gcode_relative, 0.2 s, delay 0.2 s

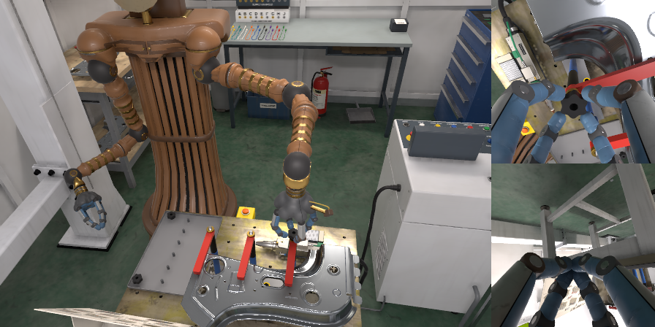R 467 -279 -6, 58 58 -58, -7 74 67, 6, tips 0 -14 178, 11 -2 179, 1 11 178, -10 -1 179. L 720 635 317, 0 0 -100, 94 34 0, 40, tips 0 31 179, 30 1 178, 0 -29 179, -29 0 179. Base. Camera 1513 615 1233, -78 -12 -62, -12 99 -5

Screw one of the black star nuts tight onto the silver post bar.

T1 G91 G1 X0.0 Y0.0 Z0.0 A0.0 B0.0 C0.0 S0.0
T2 G91 G1 X-0.4 Y-0.4 Z-0.3 A0.3 B0.3 C20.3 S42.1
